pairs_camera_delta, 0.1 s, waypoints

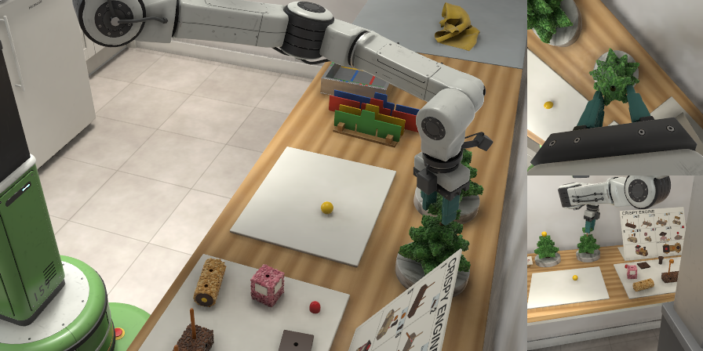R 338 65 1233, 14 73 67, 54 50 -67, 41. Base. Camera 971, 0 -80 -60

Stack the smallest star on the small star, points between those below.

position x=+0 y=+8 z=+6 grip=-3 | base forward=+0 left=+0 turn_left=+0.0
